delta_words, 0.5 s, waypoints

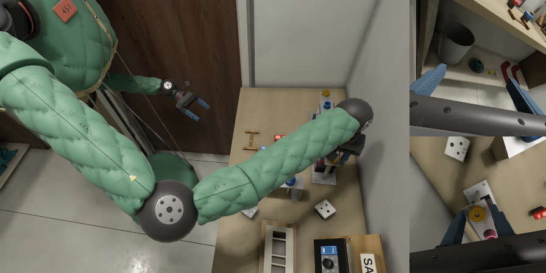R 282 748 412, 0 100 0, -91 0 41, 46. L -174 937 830, 75 44 -50, -38 -33 -86, 110. Base. Camera 1693, -14 80 58, 99 17 0

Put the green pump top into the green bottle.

R left 20 up 50 ccw 19 L right 0 tipaway 0 B500500500
